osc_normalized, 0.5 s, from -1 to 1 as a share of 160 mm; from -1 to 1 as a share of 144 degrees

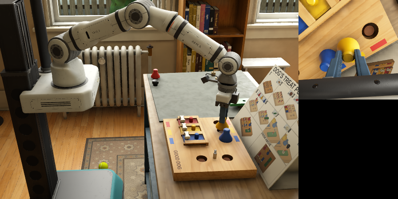R 675 -289 95, 0 0 -100, 46 89 0, 23. Base. Camera 364 -1428 751, 2 89 -45, 100 -2 0

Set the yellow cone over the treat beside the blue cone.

[-0.002, -0.001, -0.096, 0.000, 0.000, 0.000, 1.00, 0.000, 0.000, 0.000]
